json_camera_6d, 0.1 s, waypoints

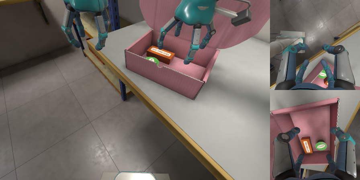R 132 -125 350, -1 54 84, -100 2 -3, 103, tips 0 -58 123, 58 0 123, 0 58 123, -58 0 123. L -116 -131 322, -20 62 76, -72 -62 32, 54, tips 0 34 123, 34 0 123, 0 -33 123, -34 0 123. Base. Head 1 51. Camera 1090, 0 -63 -78
{"right": {"position": [0.132, -0.125, 0.350], "rotation": [0.030, 0.841, -0.541, -0.999, 0.017, -0.028], "gripper": 0.103, "thumb": [0.000, -0.058, 0.123], "index": [0.058, 0.000, 0.123], "middle": [0.000, 0.058, 0.123], "ring": [-0.058, 0.000, 0.123]}, "left": {"position": [-0.116, -0.131, 0.322], "rotation": [-0.670, 0.478, -0.568, -0.715, -0.620, 0.322], "gripper": 0.054, "thumb": [0.000, 0.034, 0.123], "index": [0.034, 0.000, 0.123], "middle": [0.000, -0.033, 0.123], "ring": [-0.034, 0.000, 0.123]}, "base": [0.000, 0.000, 0.000], "head": [0.024, 0.889]}

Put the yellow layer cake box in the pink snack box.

{"right": {"position": [0.188, -0.096, 0.328], "rotation": [-0.092, 0.832, -0.547, -0.996, -0.078, 0.049], "gripper": 0.104, "thumb": [0.000, -0.059, 0.122], "index": [0.058, 0.000, 0.123], "middle": [0.000, 0.058, 0.123], "ring": [-0.059, 0.000, 0.123]}, "left": {"position": [-0.117, -0.130, 0.322], "rotation": [-0.671, 0.478, -0.567, -0.716, -0.618, 0.326], "gripper": 0.053, "thumb": [0.000, 0.034, 0.123], "index": [0.034, 0.000, 0.123], "middle": [0.000, -0.034, 0.124], "ring": [-0.034, 0.000, 0.123]}, "base": [0.000, 0.000, 0.001], "head": [0.021, 0.880]}
